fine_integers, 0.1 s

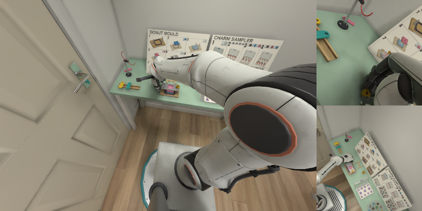R 538 242 23, 3 -10 -99, 96 28 0, 16, tips 21 47 176, 34 85 178, 9 84 178, -14 58 90, -30 56 81. Base. Camera 11 166 584, 55 7 -83, 13 -99 0
53767,24227,2279,18294,24517,-973,1560,2109,4748,17629,3395,8462,17820,851,8415,17776,-1388,5752,8967,-2993,5639,8109,0,0,0

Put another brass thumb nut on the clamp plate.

53705,24283,2501,18305,24528,-1078,101,2303,6506,17144,3202,7556,17530,806,7530,17469,-1388,5752,8567,-2899,5691,7800,1,-18,-3
